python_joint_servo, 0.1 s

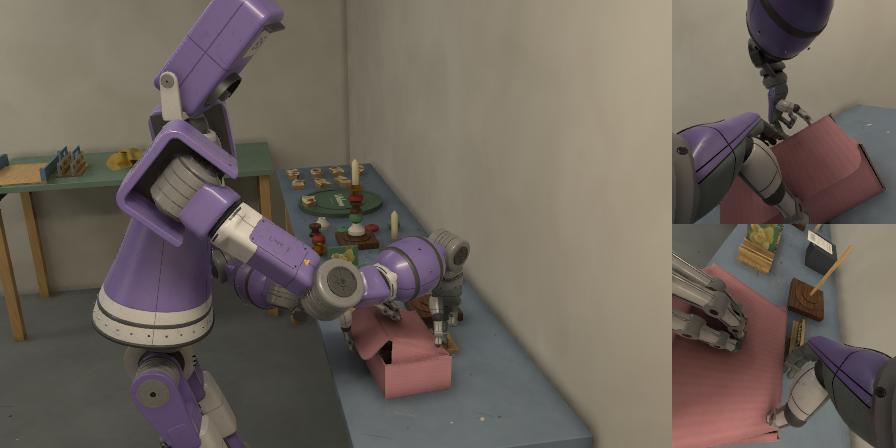R joints 60 16 -45 66 50 -84 -39, 514 -102 890, -13 -36 -92, 33 86 -38, 57, tips 15 12 124, 22 85 125, 6 82 125, -10 41 66. L joints 18 9 -65 107 -53 -73 75, 380 -66 903, 52 -6 -85, -86 -7 -51, 96, tips 15 14 122, 21 -106 124, 4 -107 126, -12 -107 121. Torso joints 521. Base. Camera 113 -1343 1624, 14 93 -34, 99 -16 -3
right.servo_j([1.040, 0.275, -0.783, 1.146, 0.866, -1.464, -0.680])
right.gripper.move(0.057)
right.move_thumb(0.015, 0.012, 0.124)
right.move_index(0.022, 0.085, 0.125)
right.move_middle(0.006, 0.082, 0.125)
right.move_ring(-0.010, 0.041, 0.066)
left.servo_j([0.322, 0.155, -1.126, 1.861, -0.918, -1.274, 1.311])
left.gripper.move(0.096)
left.move_thumb(0.015, 0.014, 0.122)
left.move_index(0.021, -0.106, 0.124)
left.move_middle(0.004, -0.107, 0.126)
left.move_ring(-0.012, -0.107, 0.121)
torso.move(0.521)
base.move(0.000, 0.000, 0.000)

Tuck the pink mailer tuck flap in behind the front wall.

right.servo_j([1.063, 0.248, -0.806, 1.108, 0.848, -1.495, -0.667])
right.gripper.move(0.056)
right.move_index(0.025, 0.081, 0.125)
right.move_middle(0.006, 0.083, 0.125)
right.move_ring(-0.010, 0.040, 0.066)
left.servo_j([0.362, 0.145, -1.095, 1.864, -0.853, -1.276, 1.271])
left.gripper.move(0.087)
left.move_thumb(0.015, 0.005, 0.125)
left.move_ring(-0.012, -0.106, 0.121)
